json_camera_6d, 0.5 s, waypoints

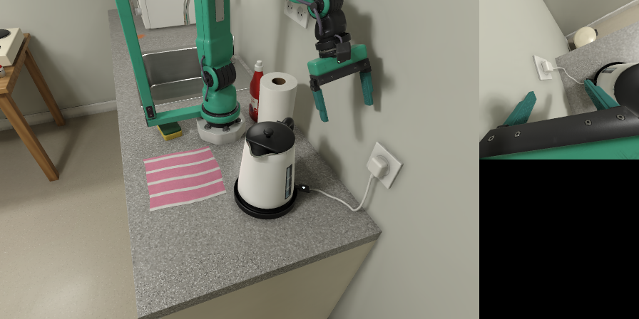R 237 -115 647, 32 86 38, -94 35 1, 94. Camera 660, 0 -72 -69
{"arm": {"position": [0.237, -0.115, 0.647], "rotation": [0.127, 0.363, -0.923, -0.937, 0.349, 0.008], "gripper": 0.094}}

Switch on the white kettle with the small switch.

{"arm": {"position": [0.237, -0.117, 0.645], "rotation": [0.124, 0.360, -0.925, -0.939, 0.345, 0.008], "gripper": 0.094}}
